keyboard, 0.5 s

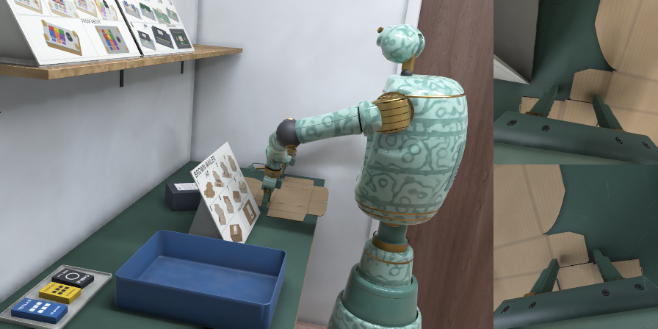R 203 656 2116, -24 97 -6, 21 11 97, 66. L 130 658 1785, -10 99 11, 22 -8 97, 66. Base. Camera 1499, 2 27 96, 100 -8 0

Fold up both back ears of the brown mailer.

R> a17 f7 s1 q1 l11 L> a13 f12 w7 k4 e1 l6
